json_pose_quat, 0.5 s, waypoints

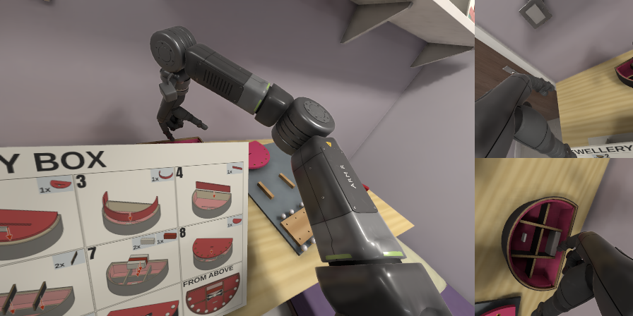R 645 -236 130, -6 -59 -80, 53 66 -53, 71, tips 15 -12 123, 15 105 123, 6 44 74, -10 40 66, -22 39 59. L 510 84 405, 0 0 -100, -100 0 0, 96, tips 15 12 123, 23 -106 124, 6 -106 125, -10 -40 67, -21 -39 60. Base. Head -38 22. Camera 232 -58 387, 57 -58 -59, -59 -78 20
{"right": {"position": [0.645, -0.236, 0.130], "rotation": [0.058, 0.271, 0.910, -0.309], "gripper": 0.071, "thumb": [0.015, -0.012, 0.123], "index": [0.015, 0.105, 0.123], "middle": [0.006, 0.044, 0.074], "ring": [-0.010, 0.040, 0.066], "little": [-0.022, 0.039, 0.059]}, "left": {"position": [0.510, 0.084, 0.405], "rotation": [0.001, 0.707, -0.707, -0.001], "gripper": 0.096, "thumb": [0.015, 0.012, 0.123], "index": [0.023, -0.106, 0.124], "middle": [0.006, -0.106, 0.125], "ring": [-0.010, -0.040, 0.067], "little": [-0.021, -0.039, 0.060]}, "base": [0.000, 0.000, 0.000], "head": [-0.670, 0.387]}

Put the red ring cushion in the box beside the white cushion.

{"right": {"position": [0.609, -0.284, 0.130], "rotation": [0.043, 0.305, 0.908, -0.285], "gripper": 0.053, "thumb": [0.015, 0.001, 0.124], "index": [0.015, 0.093, 0.125], "little": [-0.021, 0.039, 0.059]}, "left": {"rotation": [0.000, 0.708, -0.707, -0.002], "index": [0.022, -0.105, 0.124], "middle": [0.004, -0.106, 0.125], "ring": [-0.010, -0.040, 0.066]}}
